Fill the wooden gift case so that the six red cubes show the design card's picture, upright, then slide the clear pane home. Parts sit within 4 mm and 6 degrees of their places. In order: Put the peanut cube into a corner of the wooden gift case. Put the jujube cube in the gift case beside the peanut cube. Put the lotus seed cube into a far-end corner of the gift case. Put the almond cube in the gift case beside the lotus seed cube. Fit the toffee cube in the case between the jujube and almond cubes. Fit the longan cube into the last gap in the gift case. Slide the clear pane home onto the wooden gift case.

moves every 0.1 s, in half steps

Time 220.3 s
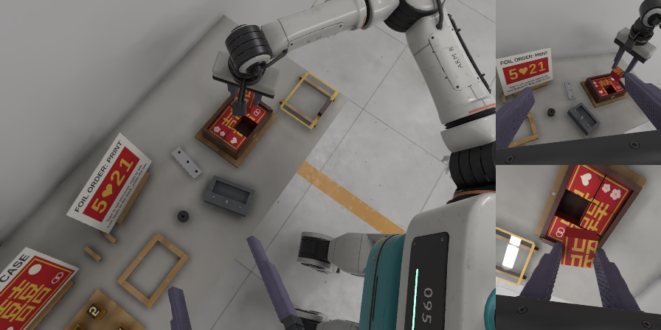C572 R514691345508598520407500537045e580618359 L498633249471546584579462549128e523627122

R496538418498558501500
R498532447498540501500
R499520475498520501500
R499508491498508501500
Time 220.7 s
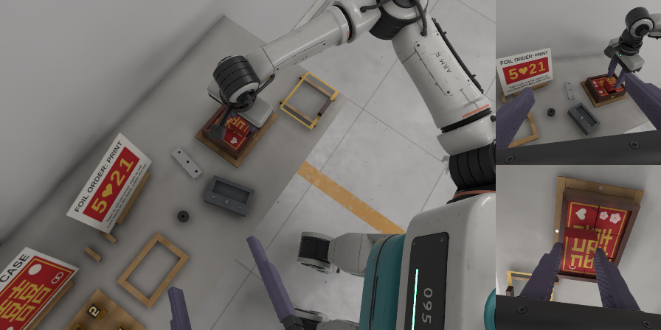C572 R514696335512598517419500559045e572619355 L498633249471547584579462549128e523627122

hold
hold
hold
R503506505509500499500
R508510509517500501500
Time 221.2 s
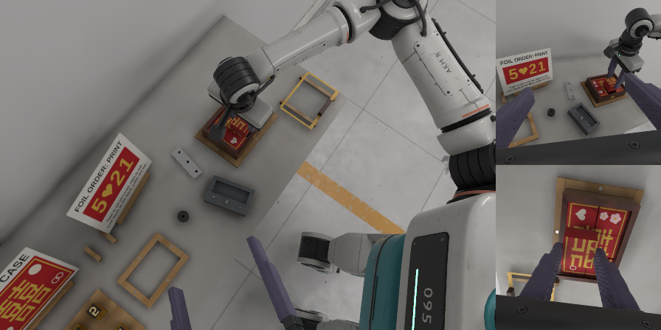C572 R514697335513597519419499559045e572619355 L498633249471546584579462549128e523627122

R508512509523500502500
R508510509523500502500
R506512506
R504512502504500500500
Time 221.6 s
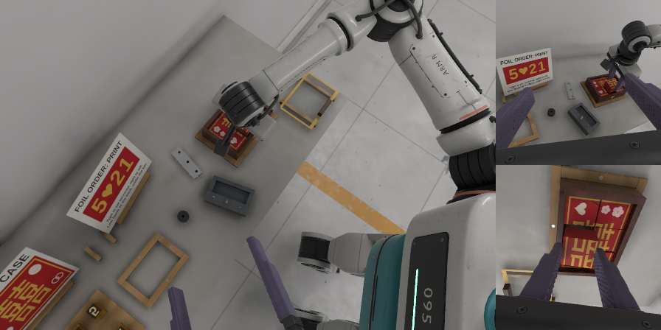C572 R516699337511594532419490558045e570619354 L498633249471546584579462549128e523627122

R502512499
R501510497
R501510497494500499500
R498510501488500500500
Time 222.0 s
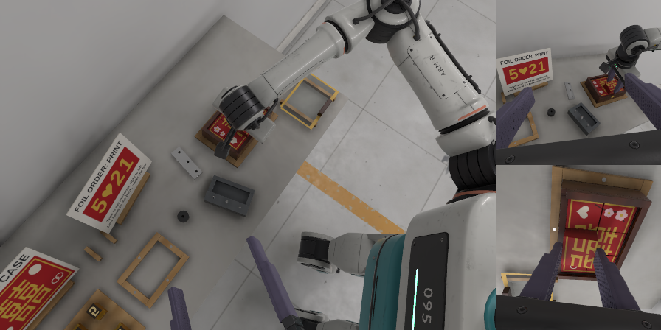C572 R516702337512594532419491558045e570620354 L498633249471546584579462549128e523627122

R499516506478500499500
R501522506473500498500
R501520506481500500500
R499514503
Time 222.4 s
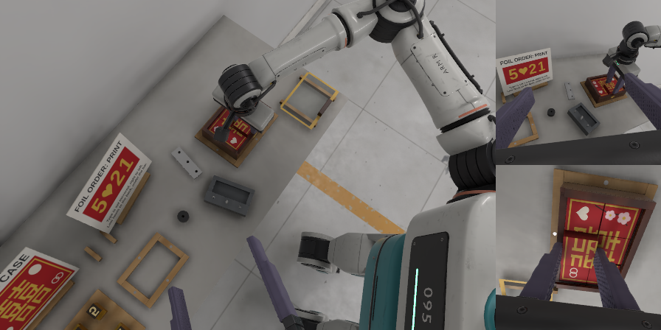C572 R516706338512598517420500559045e574623357 L498633249471547584579462549128e523627122

R500510500
R500508500
hold
hold
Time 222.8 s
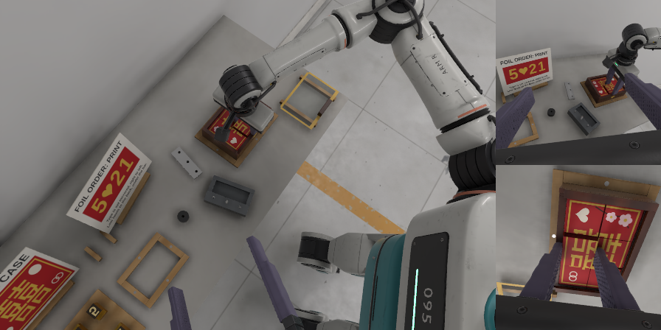C572 R516708338512598516419500559045e574624357 L498633249471546584579462549128e523627122

R500500500499500498517
hold
hold
hold
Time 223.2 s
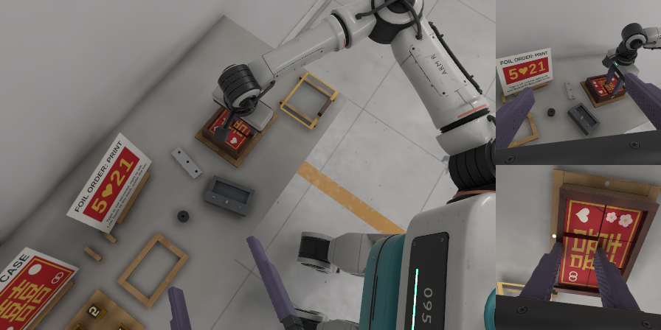C572 R516708338513598516419501559051e574624357 L498633249471546584579462549128e523627122

hold
hold
R500498500
R500488500
R500476500
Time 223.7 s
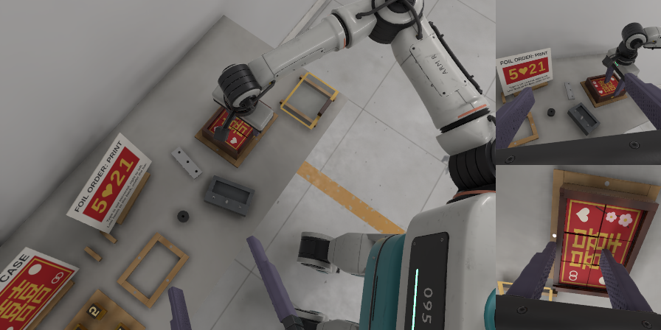C572 R516707338513598516419501559062e574624357 L498633249471546584579462549128e523627122

R500480500
hold
hold
R509492504496500505500
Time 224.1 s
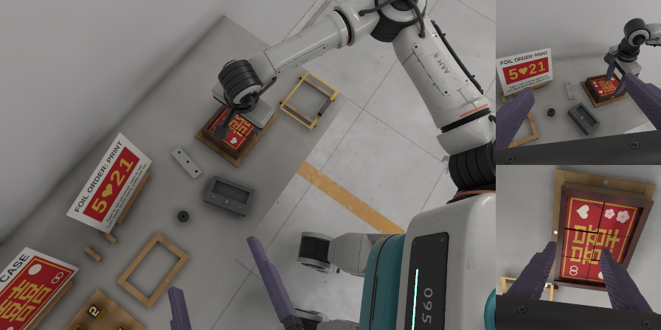C572 R516704338513598516419501559062e575623357 L498633249471546584579462549128e523627122

R523482507489500509500
R547472516481500514500
R566468520476500517500
R586470525470500521500
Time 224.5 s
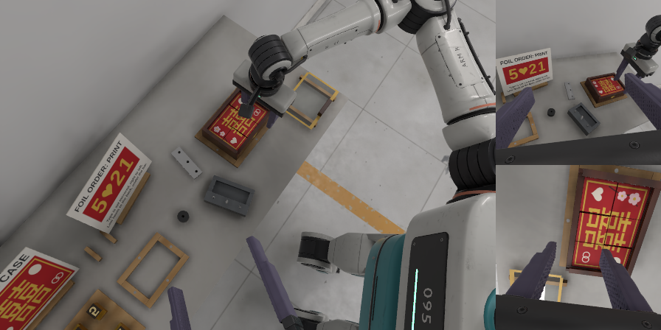C572 R525699341503600503419500559062e594624364 L498633249471546584579462549128e523627122

R598478529467500523500
R604492532467500523500
R603502530469500522500
R602516529468500520500e649554453
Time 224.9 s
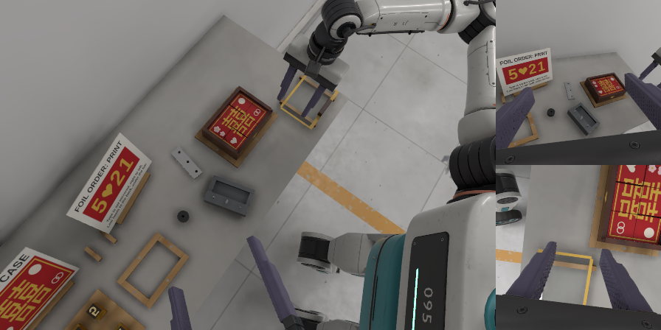C572 R547696347485597480419499559062e632634363 L498633249471546584579462549128e523627122

R599528528468500520500e629556442
R587538526470500521500e600548441
R576542524474500519500
R553536517481498514500
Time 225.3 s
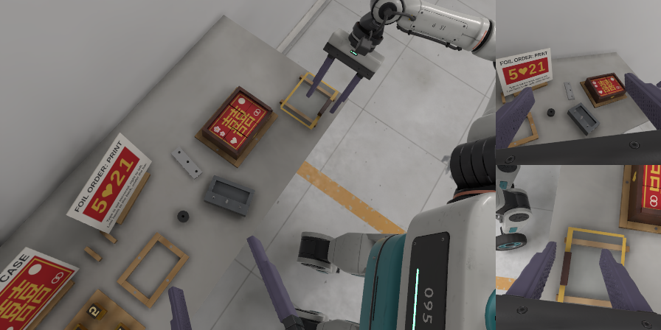C572 R566703353470586459419500559062e655644351 L498633249471546584579462549128e523626122

R532526511486498508500
R514512503
hold
R500500500
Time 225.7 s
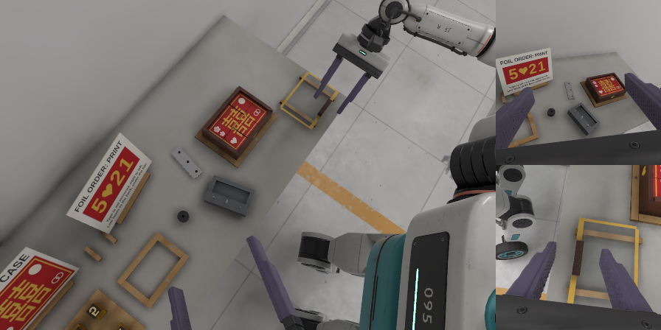C572 R570706354466582453419500558062e658645349 L498633249471546584579462549128e523626122

hold
R500502500500502500460
R500506500500502500460
R499512498500500500460
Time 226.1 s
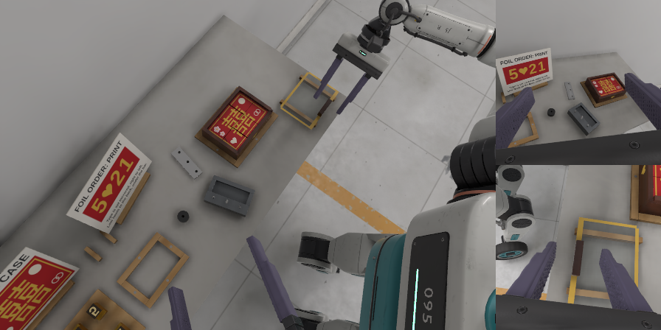C572 R570707354466582454419500559062e658645348 L498633249471546584579462549128e523626122

R497518499
R497524499
R497520499
R499514498500502500469
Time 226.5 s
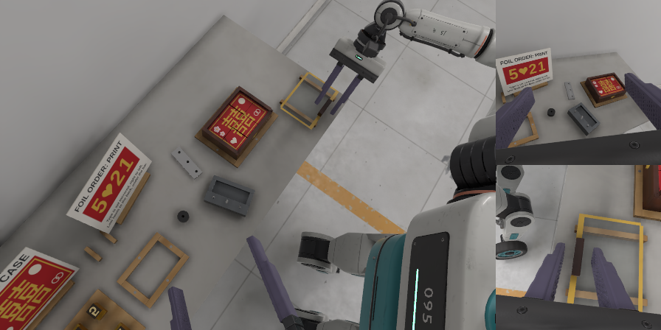C572 R570711354466582453419500559028e657645349 L498633249471546584579462549128e523626122

R499508498
hold
R500500500
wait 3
R500500500500500500496
hold
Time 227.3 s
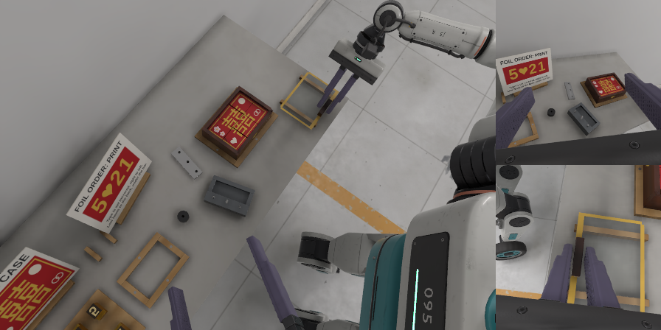C572 R569712354466582454420500560018e657645349 L498633249471546584579462549128e523626122

hold
hold
R500500500500500500496
hold
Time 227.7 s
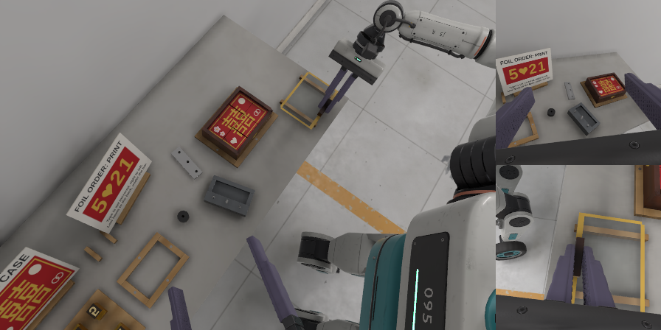C572 R569712354466582454420500560011e657645349 L498633249471546584579462549128e523626122

R500500500500500500497
hold
R500496500
R499488498
R495472491e503502498
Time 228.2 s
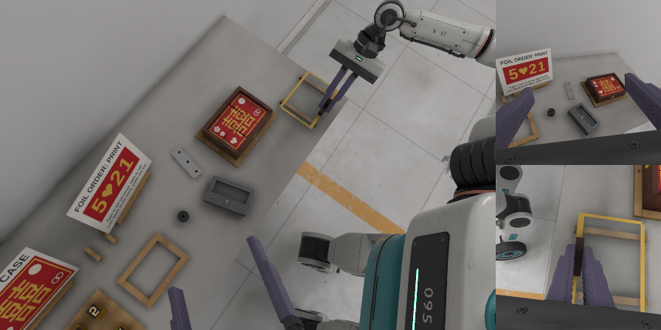C572 R569710353466582454420500560011e657645349 L498633249471546584579462549128e523626122

R487456480e502502499
R474446462e497502502
R461444440
R447452422
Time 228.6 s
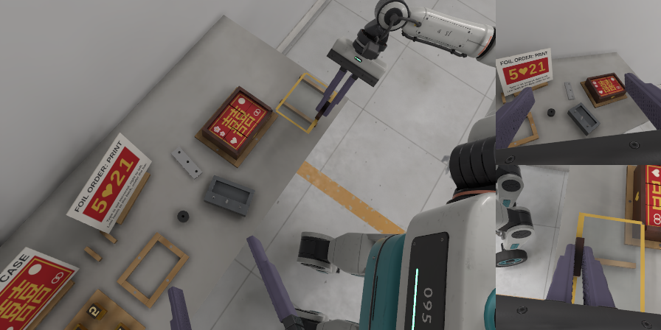C572 R563699343466582454420500560011e657645349 L498633249471546584579462549128e523627122

R440468410
R440488406e463486528
R440506406e453488531
R444520417e447482533
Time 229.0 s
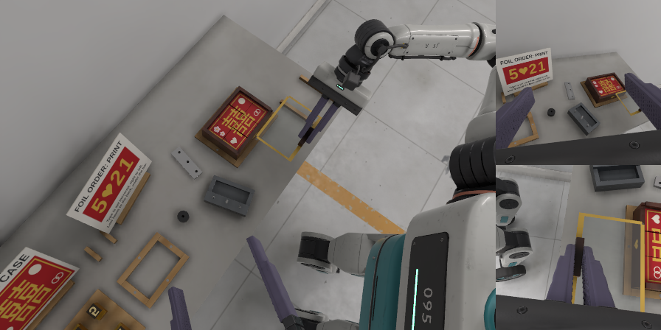C572 R549698323467582454420500559011e649641356 L498633249471547584579462549128e523627122

R453528435e450482529
R468526459
R481518481
R492512495
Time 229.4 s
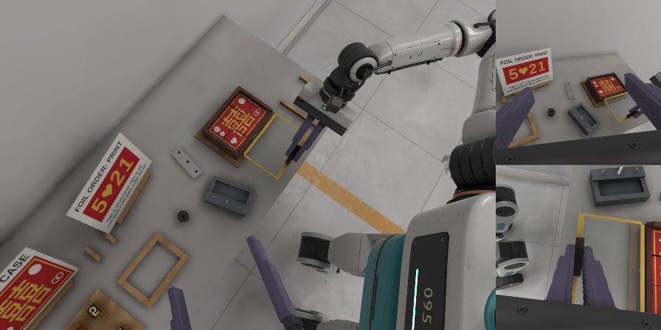C572 R544703315467582454420501559011e640638360 L498633249471547584579462549128e523626122

hold
hold
hold
R493502504
R488504507499500498500
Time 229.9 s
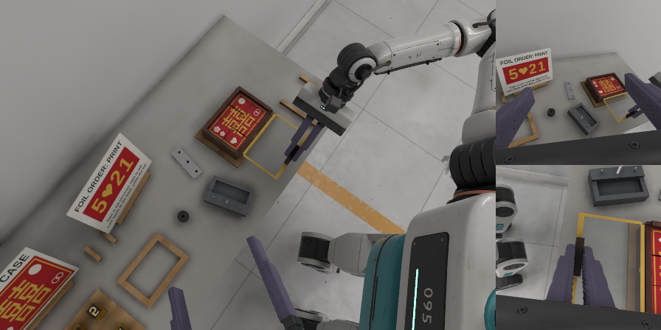C572 R543703316466582454420500560011e639638361 L498633249471546584579462549128e523626122

R488504507
R493504507499500498500
R496506505
R497506502
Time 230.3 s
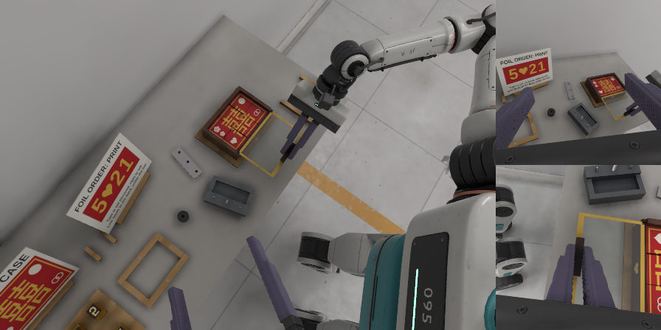C572 R541704317467582453420502559011e636637362 L498633249471546584579462549128e523626122

R495504503
R493502504
R493502507501500502500
R491500508
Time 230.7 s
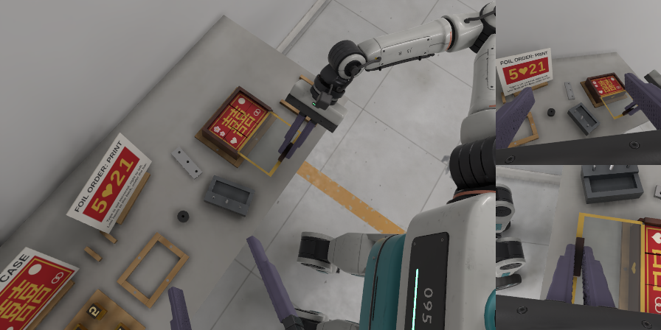C572 R540705318467582453420501560011e635636362 L498633249471546584579462549128e523626122

R493500504
hold
hold
hold
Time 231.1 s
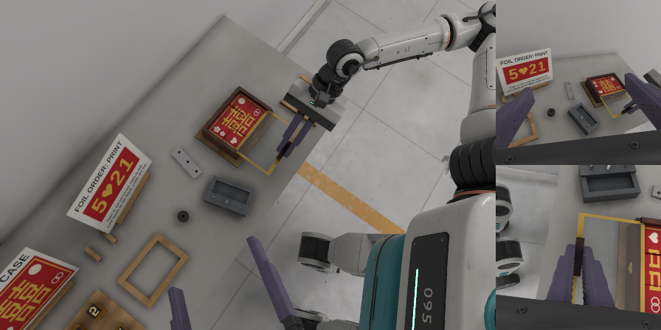C572 R539705319467582453420501559011e634636363 L498633249471546584579462549128e523626122

R493500507
R481500514501500502500
R468500524
R460500530
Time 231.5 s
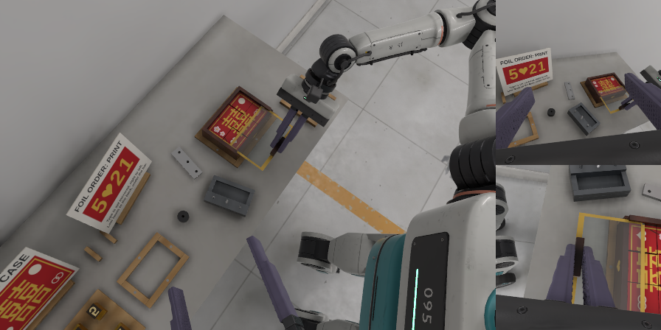C572 R534705322466582454420500559011e630635364 L498633249471546584579462549128e523626122

R454500533
R453498534
R454498533
R458500531
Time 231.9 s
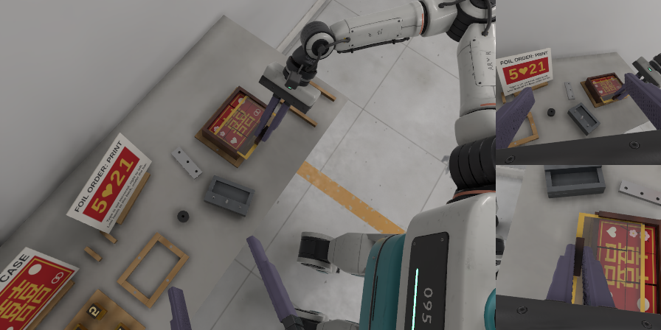C572 R525705329466582453419501559011e620631366 L498633249471546584579462549128e523626122

R470500523
R482500513
R491500508
R494500506
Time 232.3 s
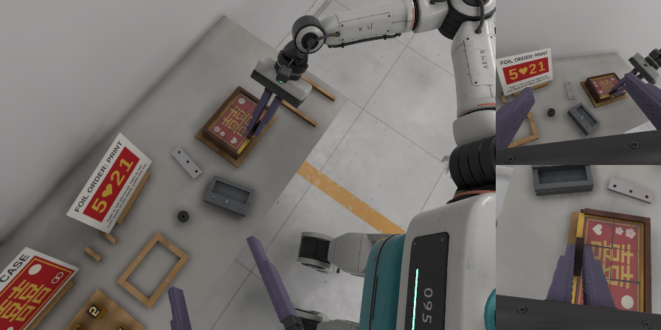C572 R520705332466582454420500559011e615630366 L498633249471546584579462549128e523626122

hold
hold
R498500501500500500529
hold
hold
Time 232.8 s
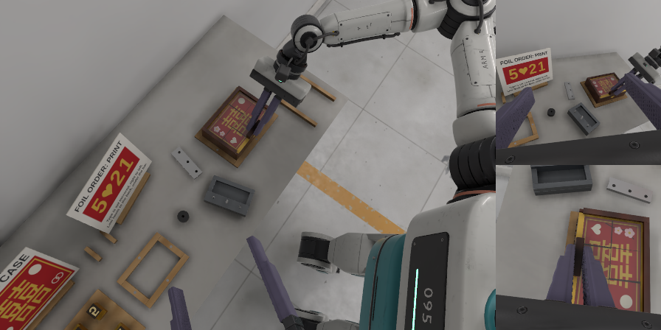C572 R520705333466582454419501559011e615630366 L498633249471546584579462549128e523626122

hold
hold
hold
R502498499
R502490499
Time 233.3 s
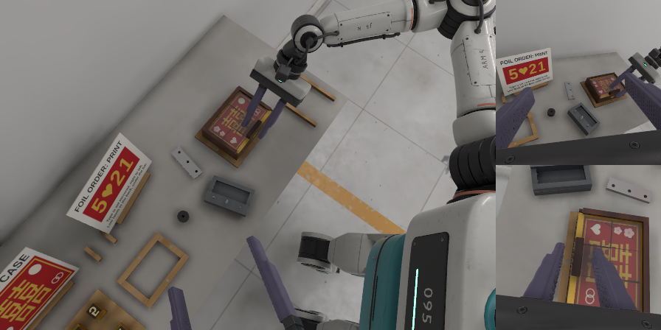C572 R520705333466582454420500559040e615630366 L498633249471546584579462549128e523626122

R502480503
R512462516
R523446530
R536434546
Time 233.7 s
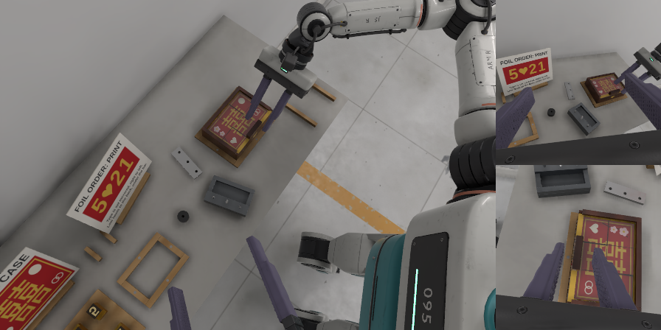C572 R522697336466582454420500559040e620631366 L498633249471546584579462549128e523627122

R542432556
R535446549
R525464534
R512482516
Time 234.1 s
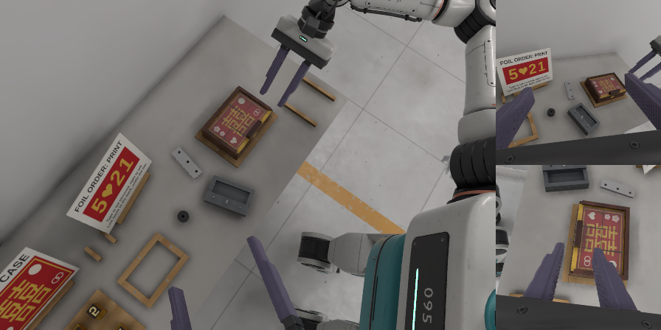C572 R530685346466582454419500559040e627632365 L498633249471546584579462549128e523627122

R503494505
hold
R500502500
hold
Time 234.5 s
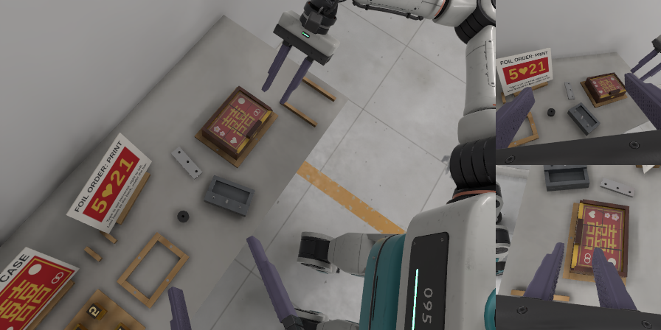C572 R530684347466582453419500559040e627633365 L498633249471546584579462549128e523627122

hold
hold
hold
hold
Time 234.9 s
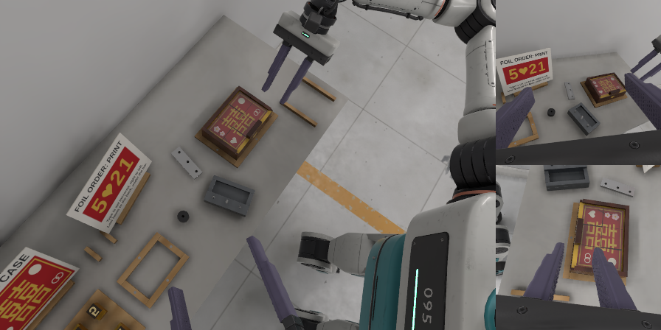C572 R530685347466582453419500559040e627633365 L498633249471546584579462549128e523626122

done
